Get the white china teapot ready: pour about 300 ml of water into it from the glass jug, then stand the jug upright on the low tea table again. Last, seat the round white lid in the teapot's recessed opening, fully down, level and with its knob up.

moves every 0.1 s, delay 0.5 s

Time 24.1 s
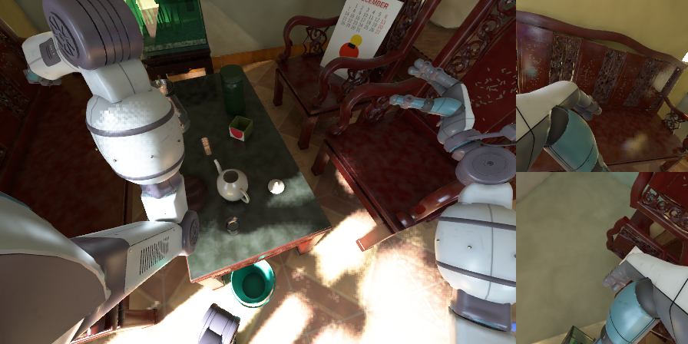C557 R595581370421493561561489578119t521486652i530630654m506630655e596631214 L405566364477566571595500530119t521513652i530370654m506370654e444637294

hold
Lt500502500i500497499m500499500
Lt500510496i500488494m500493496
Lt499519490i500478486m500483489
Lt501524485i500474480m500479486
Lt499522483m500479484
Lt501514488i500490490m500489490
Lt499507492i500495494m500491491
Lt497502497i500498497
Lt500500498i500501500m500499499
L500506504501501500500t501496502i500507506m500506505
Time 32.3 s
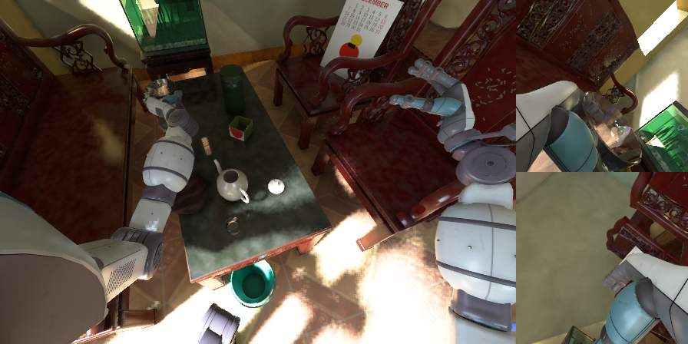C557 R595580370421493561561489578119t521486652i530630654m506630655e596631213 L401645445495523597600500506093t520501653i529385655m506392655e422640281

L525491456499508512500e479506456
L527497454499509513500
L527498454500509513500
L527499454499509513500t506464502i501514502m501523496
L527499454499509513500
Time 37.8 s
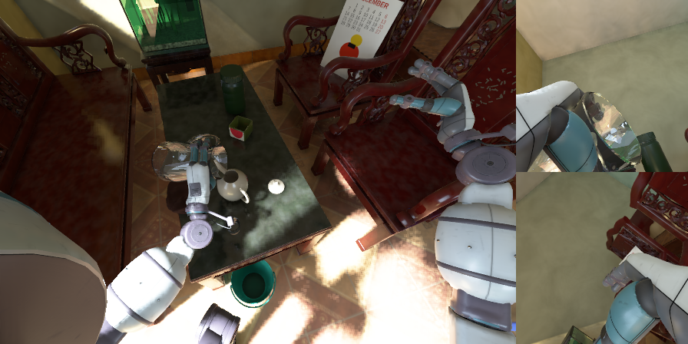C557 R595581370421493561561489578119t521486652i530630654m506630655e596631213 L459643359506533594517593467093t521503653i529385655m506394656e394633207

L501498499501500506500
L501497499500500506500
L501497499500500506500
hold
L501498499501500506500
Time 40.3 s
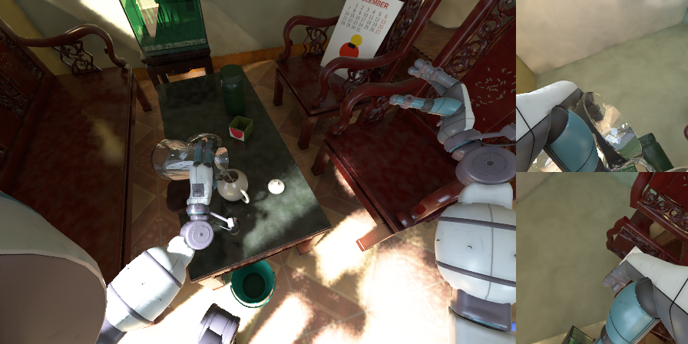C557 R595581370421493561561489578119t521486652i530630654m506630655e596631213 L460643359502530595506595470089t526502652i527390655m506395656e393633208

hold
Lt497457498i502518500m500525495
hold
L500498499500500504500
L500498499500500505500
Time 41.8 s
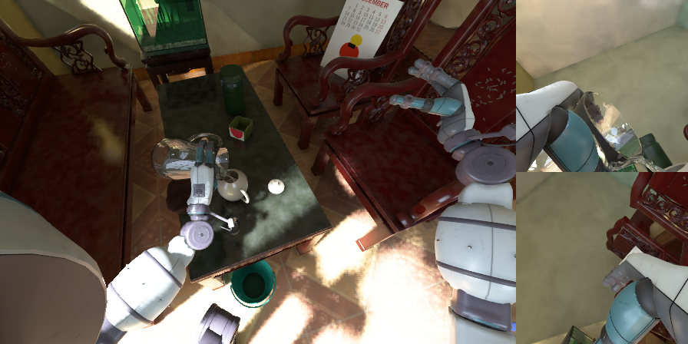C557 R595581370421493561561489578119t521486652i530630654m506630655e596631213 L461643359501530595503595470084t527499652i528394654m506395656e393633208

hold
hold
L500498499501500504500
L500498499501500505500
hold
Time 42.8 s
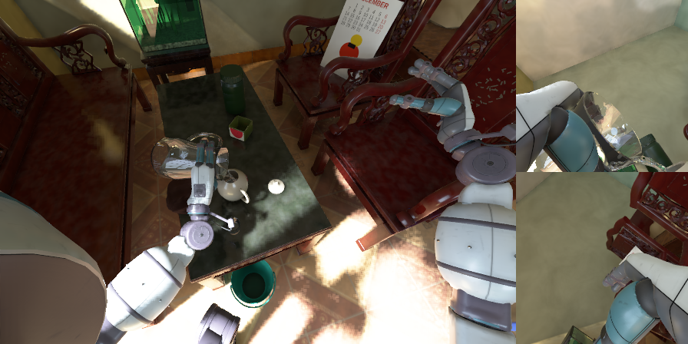C557 R595581370421493561561489578119t521486652i530630654m506630655e596631213 L461642358500529596500596471084t527499652i528394654m506395656e392633208

L501498499500500504500i501519500m500527494
hold
L500497499500500504500
hold
L500497499501500504500
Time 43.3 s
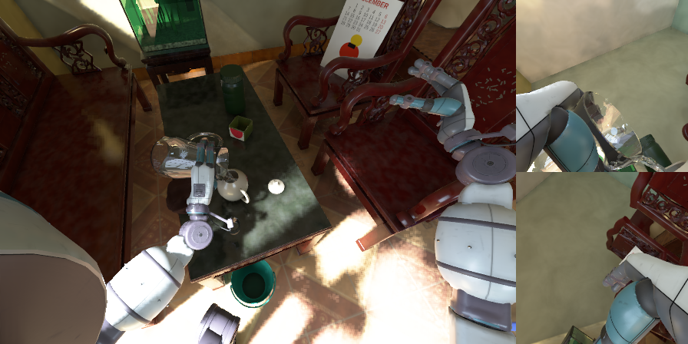C557 R595581370421493561561489578119t521486652i530630654m506630655e596631213 L461642358501529596499596471084t527498652i528393654m506395656e392633209

hold
L501498500500500504500
L501498499500500504500
hold
L500498499500500504500
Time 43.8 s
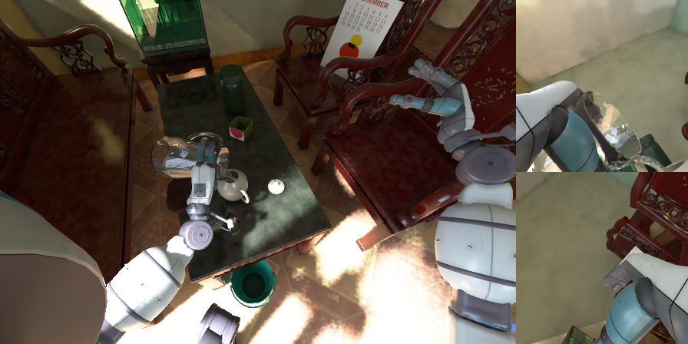C557 R595581370421493561561489578119t521486652i530630654m506630655e596631213 L461642358500529596497596471083t527498652i527394654m506395656e392633208

L501498500500500505500
hold
hold
hold
L500498499501500504500
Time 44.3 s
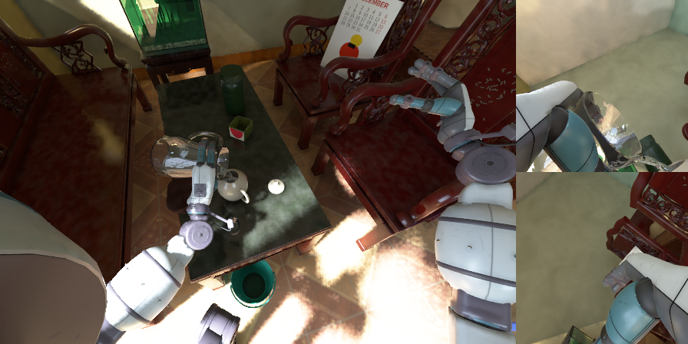C557 R595581370421493561561489578119t521486652i530630654m506630655e596631213 L461642358500529596496596471083t527498652i527394654m506395656e392633209

hold
hold
L500498499500500502500
L499499499499500500500
L498500500499500498500
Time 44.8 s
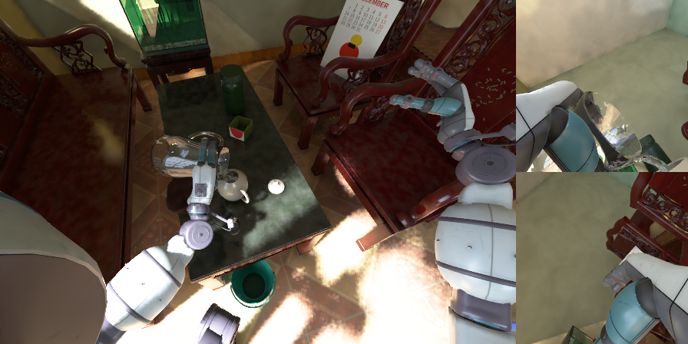C557 R595581370421493561561489578119t521486652i530630654m506630655e596631213 L462642359499529596494596471083t527498652i527394654m506395656e392633209

L497500500498500496500
L496499500498500494500e501500500
L495499500498500492500e501500499
L495499500498500492500e502500498
L496498500498500492500e504501497
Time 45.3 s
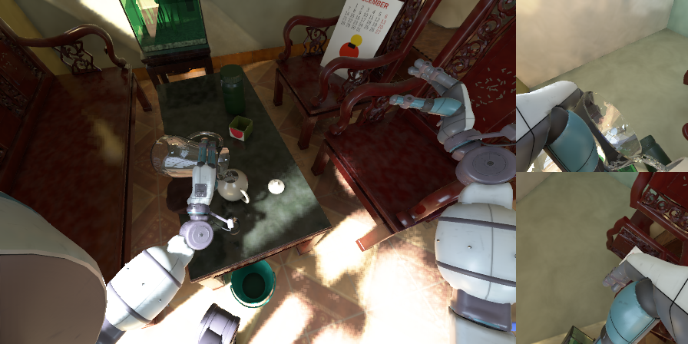C557 R595581370421493561561489578119t521486652i530630654m506630655e596631213 L461642358499529596496596471083t527498652i527394654m506395656e392633209

L497495500498500493500e504500497
L497494500498500496500e503500497
L498495499499500499500e501499498
hold
hold
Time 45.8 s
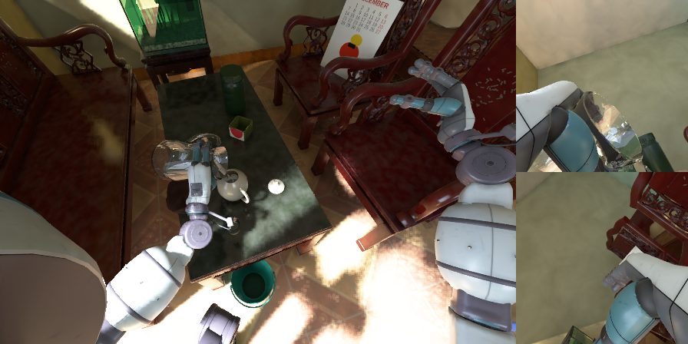C557 R595580370421493561561489578119t521486652i530630654m506630655e596631213 L460643359504531595510594468083t527498652i527394654m506395656e393633208

hold
hold
hold
hold
hold
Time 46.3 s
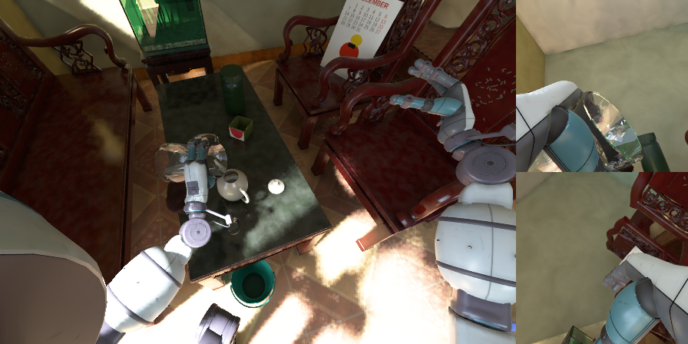C557 R595580370421493561561489578119t521486652i530630654m506630655e596631213 L458642359509533594522591466083t527498652i527394654m506395656e394633207

hold
hold
hold
hold
hold
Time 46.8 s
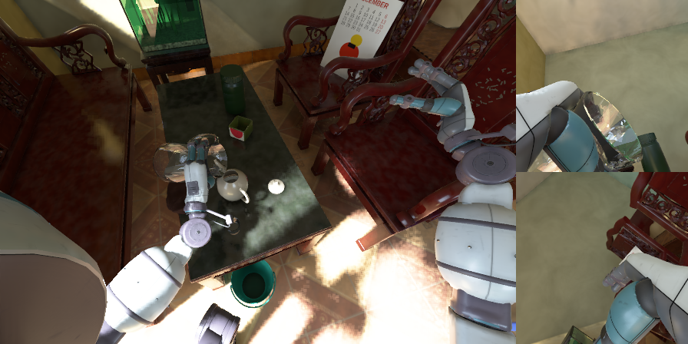C557 R595581370421493561561489578119t521486652i530630654m506630655e596631213 L458642359508533594522591466083t527498652i527394654m506395656e394633207

L501499499501500506500
L503500499502500509500
L504501499502500512500
L504501499502500513500
L503501499502500512500
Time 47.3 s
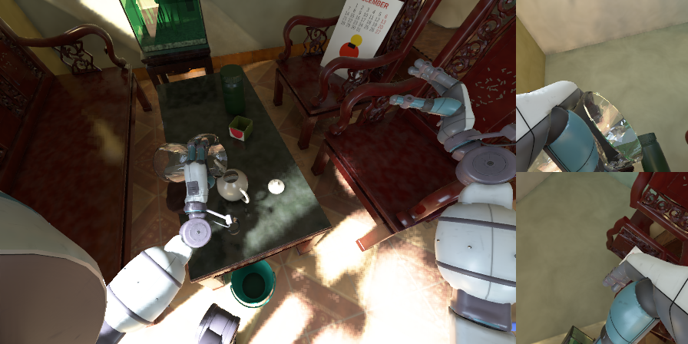C557 R595581370421493561561489578119t521486652i530630654m506630655e596631213 L458642359508533594522591466083t527498652i527394654m506395656e394633207

L503501499502500511500
L502500499501500510500
L502499499501500508500
L501497498501500506500
L501497499501500506500
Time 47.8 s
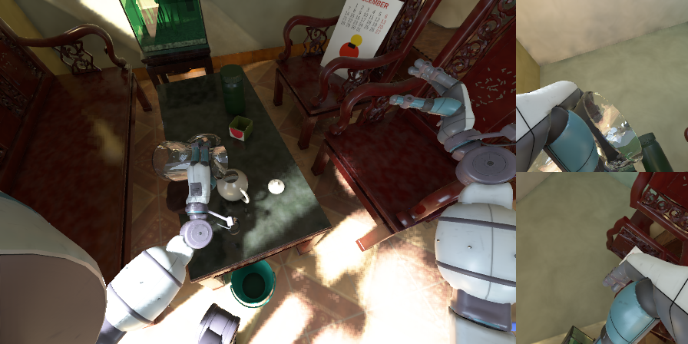C557 R595581370421493561561489578119t521486652i530630654m506630655e596631213 L460643359504531595511594468083t527498652i527394654m506395656e393633208

L502497499501500506500
L502497499501500507500
hold
L501497499500500506500
L502497499501500506500
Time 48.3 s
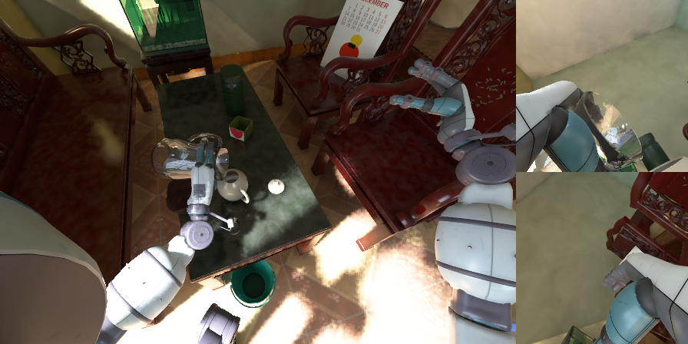C557 R595581370421493561561489578119t521486652i530630654m506630655e596631213 L461643359501529596501596471083t527498652i527394654m506395656e392633209

L502497499501500506500
hold
L500498499500501504500
Le495498503
hold
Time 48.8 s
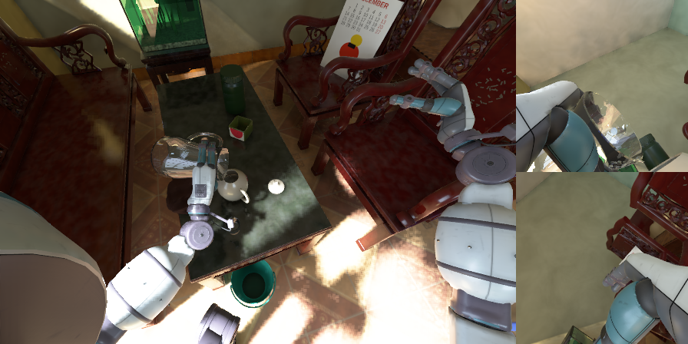C557 R595581370421493561561489578119t521486652i530630654m506630655e596631213 L461643359499528596495596472083t527498652i527394654m506395656e392633209

L500498500500500502500
L499499500500500500500
L498500500499500498500
L497500500498500496500
L496499500498499493500e502500499
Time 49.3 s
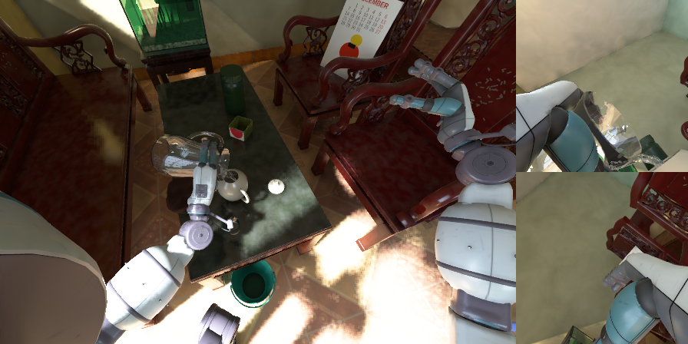C557 R595581370421493561561489578119t521486652i530630654m506630655e596631213 L462643359498527596491596472083t527498652i527394654m506395656e391632209

L495499500498499492500e502500499
L496499500498500492500
L496498500498500492500
L496496500498500493500
L497495500498500495500
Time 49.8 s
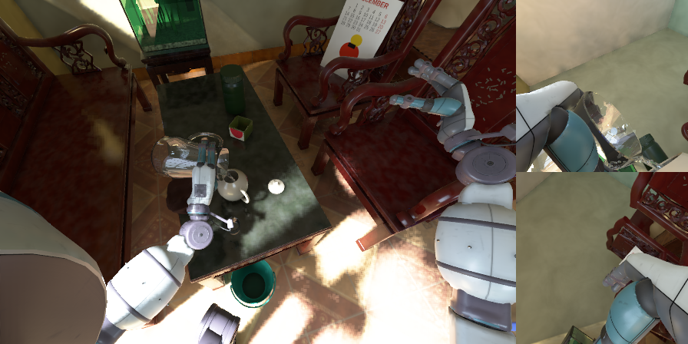C557 R595581370421493561561489578119t521486652i530630654m506630655e596631213 L461643359500529596496596471083t527498652i527394654m506395656e392633209

L498495499
hold
L500498499
hold
hold
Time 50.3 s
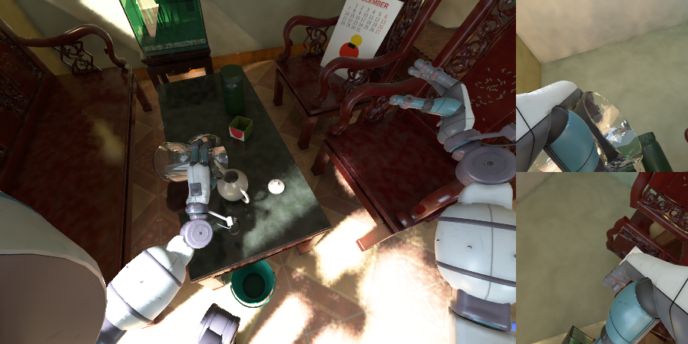C557 R595581370421493561561489578119t521486652i530630654m506630655e596631213 L459643359506532595515593468083t527498652i527394654m506395656e393633208

hold
hold
hold
hold
hold
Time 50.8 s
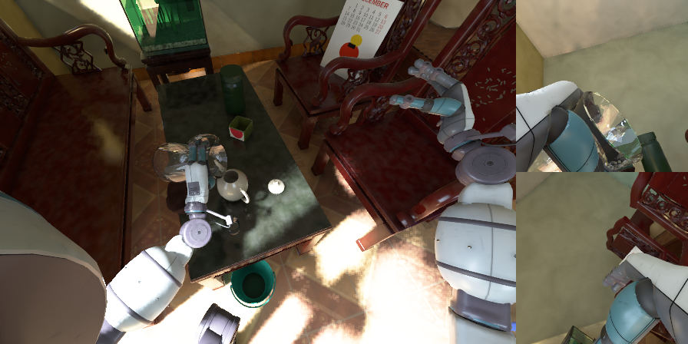C557 R595581370421493561561489578119t521486652i530630654m506630655e596631213 L458643359507533594520592466083t527498652i527394654m506395656e393633207

hold
hold
L500497499500500502500
L498494500499500499500
L496491501498500495500
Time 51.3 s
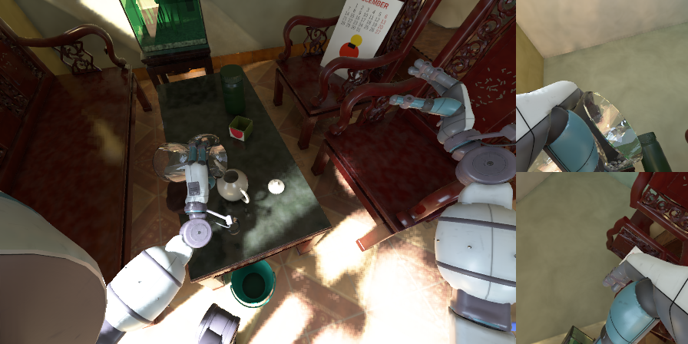C557 R595581370421493561561489578119t521486652i530630654m506630655e596631213 L458643359507533594519592466083t527498652i527394654m506395656e393633207

L494487501497500491500
L492484501497500488500e504500494
L491481502496500486500e492497502
L490481503496499485500e488496506
L489481504496499485500e496498502
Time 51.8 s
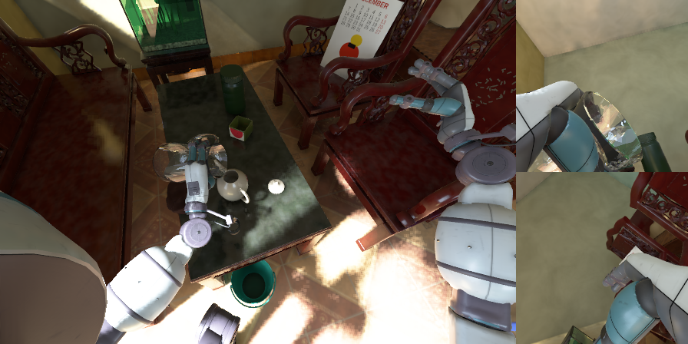C557 R595581370421493561561489578119t521486652i530630654m506630655e596631213 L458642359508533594520592466083t527498652i527394654m506395656e394633207

L489482506496499485500e505501499
L485485516498497484500e510507506
L480489528499495485500t499458497e514512518
L477493539500493487500e518516528
L475495545501491488500e521518536
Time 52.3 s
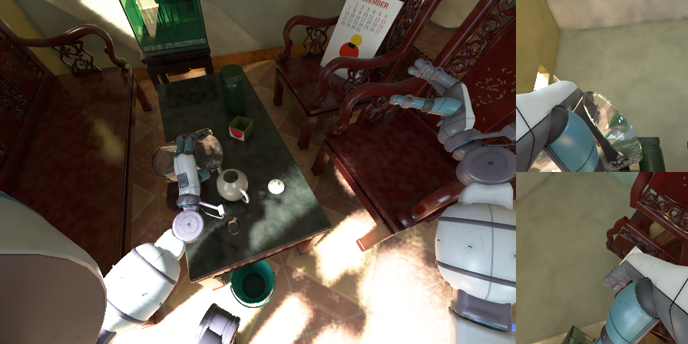C557 R595580370421493561561489578119t521486652i530630654m506630655e596631213 L454634361518536592545580460083t526498652i527394654m506395656e392632206

L475497548501490489500e523517540
L475498548501490490500e519514544
L475497548501490490500e512510548
L475497548501490489500e514509549
L475497548501490489500t501459497e520508548
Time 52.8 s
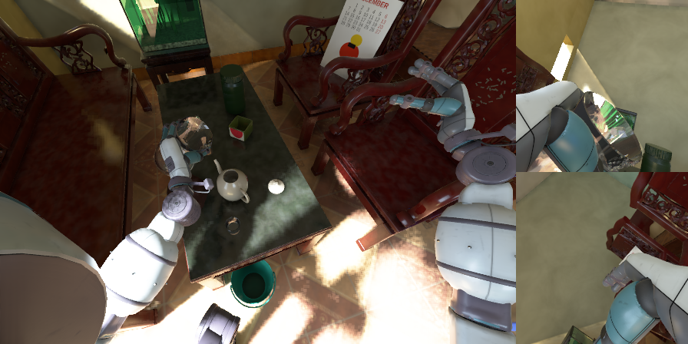C557 R595580370421493561561489578119t521486652i530630654m506630655e596631213 L446629373523533591570559461083t525498652i527394654m506395656e398637212

L475497548500490489500e523507548
L476497548500490489500e523504549
L476497548501490489500e524501551
L475497548501490489500t503459497m501528494e523498552
L475497548500490489500e523495553
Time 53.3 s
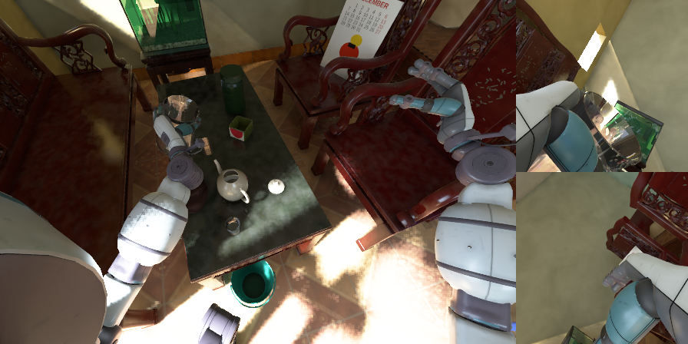C557 R595581370421493561562489578119t521486652i530630654m506630655e596631213 L432628399515525596588541476083t524498652i527394654m506395656e408644235

L476500548500490489500e522492553
L478506545500491489500e520490550
L484519532500494492500e515492534
L491529517500496496500e509495516
L497529505
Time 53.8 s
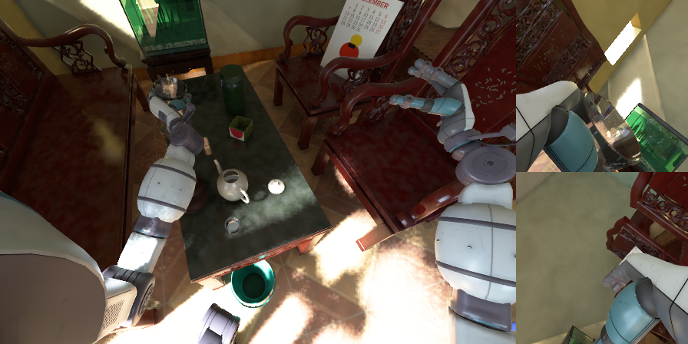C557 R595581370421493561562489578119t521486652i530630654m506630655e596631213 L420628422505521598597521491083t524498652i528394654m505394656e420645261

L499521501t504459497
L501514499
L501509499
L500504499
L500500499499500499500
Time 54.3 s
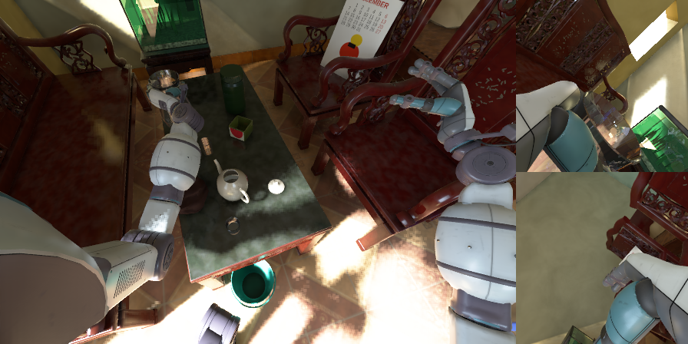C557 R595581370421493561562489578119t521486652i530630654m506630655e596631213 L408636444495519598600502505083t525497652i528393654m506394656e429642281

Lt505459497m500528494
hold
L500498500499500499500
hold
hold
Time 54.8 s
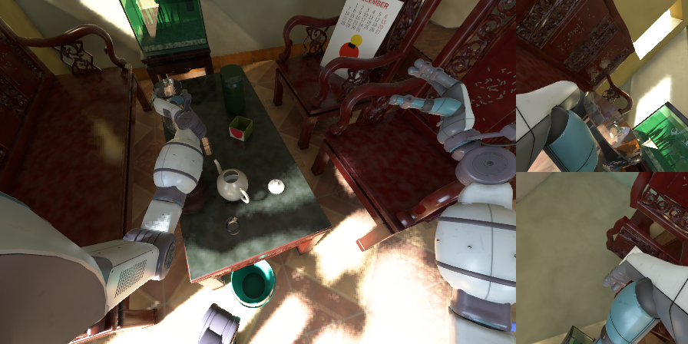C557 R595581370421493561561489578119t521486652i530630654m506630655e596631213 L408644445494519598600502506083t525497652i528393654m506394656e429642281

hold
hold
hold
L500498499499500499500
hold
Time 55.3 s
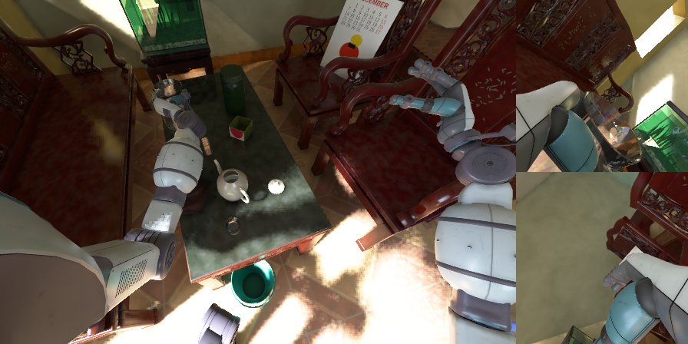C557 R595581370421493561561489578119t521486652i530630654m506630655e596631213 L408645445494520598600501506083t526497652i528393654m505394656e430642281

Lt506459497i500519500
hold
hold
hold
hold
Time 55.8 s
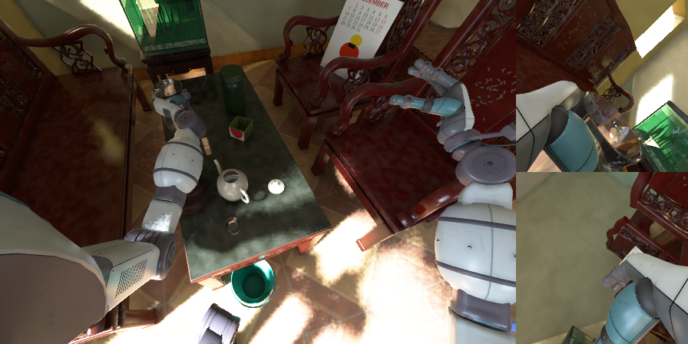C557 R595581370421493561561489578119t521486652i530630654m506630655e596631213 L408645445494521598600500506083t526497652i528393654m505394656e430642281

hold
hold
hold
hold
hold
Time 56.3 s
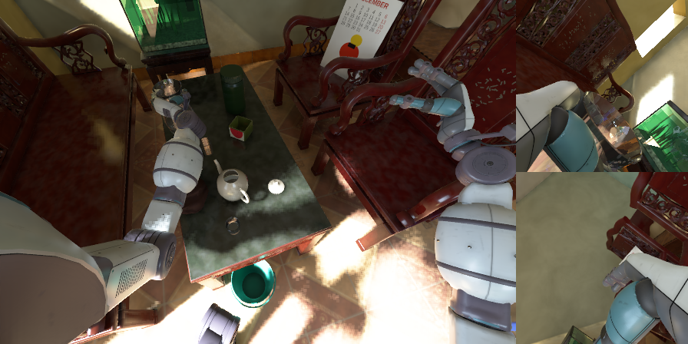C557 R595581370421493561561489578119t521486652i530630654m506630655e596631213 L408645445494521598600501506083t527497652i527394653m505395656e430642281

hold
hold
L500499500
L500500500
L500501499
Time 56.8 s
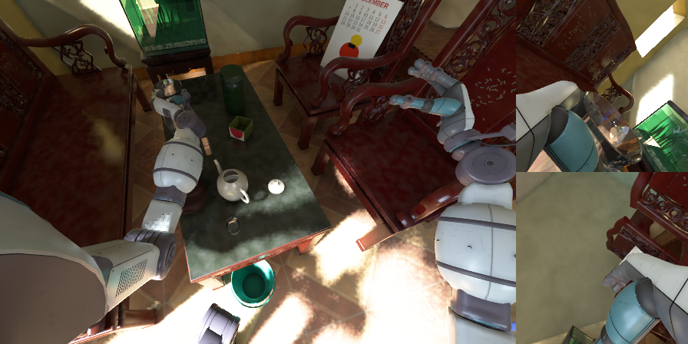C557 R595581370421493561561489578119t521486652i530630654m506630655e596631213 L408645445494521598600501506083t527497652i527394653m505395656e430642281

hold
hold
hold
Rm500499500
Ri497500500m500482500 L500500500
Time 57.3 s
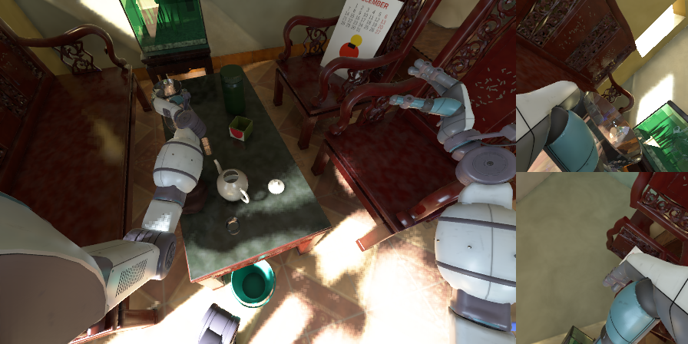C557 R595581370421493561561489578119t521486652i530630654m506630655e596631213 L408645445494521598600501506083t527497652i527394653m505395656e429642281

Ri494500500m500450485
Ri493500499m502433457
Ri494500499m503445442
Rm503473454
Lt503459497
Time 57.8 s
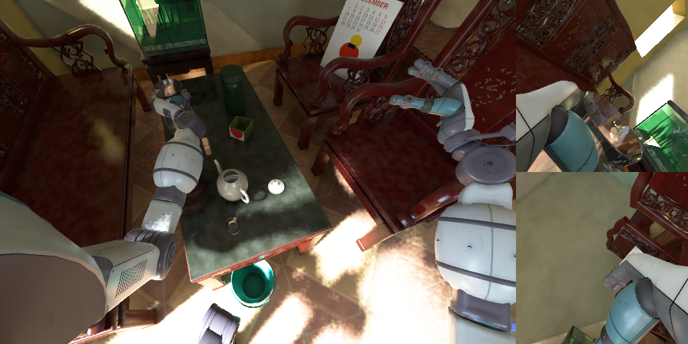C557 R595581370421493561561489578119t521486652i530630654m506630655e596631214 L408645445494521598600501506083t527497652i527394653m506395656e429642281

hold
Rm500500498
Rt500503501i500490502 L500502500501500499500t501479501i500509501m500515498
Rt500506501i500486502 Lt501500500i500501500m500501500
Rt500510501i500485501 Lt500501500i500499500m500499500
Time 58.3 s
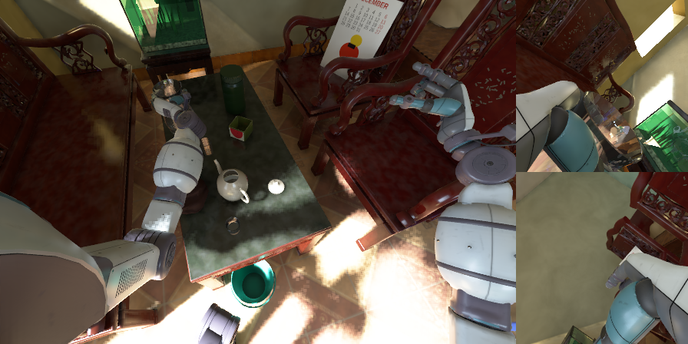C557 R595581370421493561561489578086t521486652i522629653m508556600e596631214 L408645445494521598600501506083t527497652i527394653m506395656e429642281

Rt500511500i500488500
Rt500511500i500489500 Lt500499500i500501500
Rt500510500i500489500 L499501500t499500500m499500500
Rt500511500i500489500 Lt499503500i500497501m500496500
Rt500511500i500489500 Lt496506500i501491501m500489498
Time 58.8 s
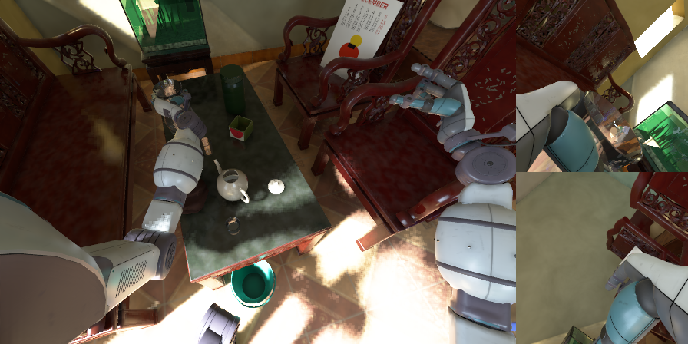C557 R595581370421492561561489578078t522489653i521621654m509555593e596631214 L408645445494521598600501506086t527499652i527392653m506394656e429642282

Rt500512500i501489500 Lt494509500i502488501m500485497
Rt500511500i500495500 Lt493510499i503487500m500487498
Rt500511500i500496500 Lt493510497i503487498m500490499
Rt500499500i499500500 Lt495510496i502490498m500492500
Rt500506499i501490499m500500498 Lt496513494i502488496m500491498
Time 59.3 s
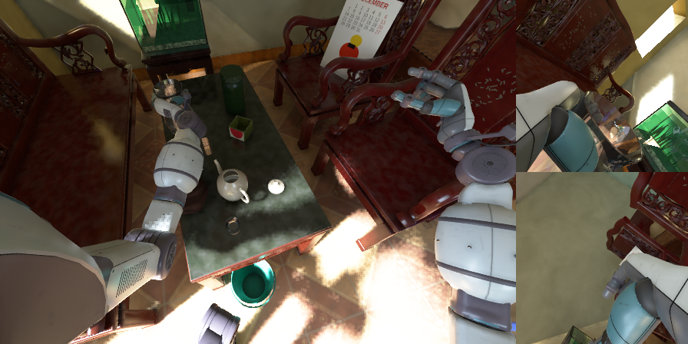C557 R595581370421492561561489578055t522504653i521604654m509555593e596631214 L408645445494521598600500506090t528501652i527390653m506391656e430642282

Rt500499500i500499500m499500500 Lt498515492i500491496m500490496
Rt500505500i500499500m500500501 Lt499511492i499493495m500489494
Rt500504501m500500501 Lt501506493i499495496m500491495
Rt501512499i502489499m500500498 Lt503502495i499498497m500495497
Rt499500500i500501500m500499500 Lt505500497
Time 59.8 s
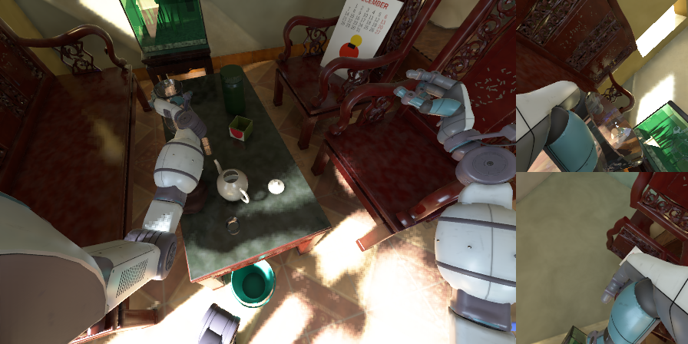C557 R595581370421492561561489578033t522521653i522593654m509555593e596631214 L408645445494520598600500506119t520518649i531369652m506372654e430642281

Rt500503500i500499500m500500501 Lt499501496
Rt499497501i498506501 Lt495499496
Rt500499500i499503500 Lt493499495
Lt495502494
R496503499498501499500i500501500 L500499495t501503495
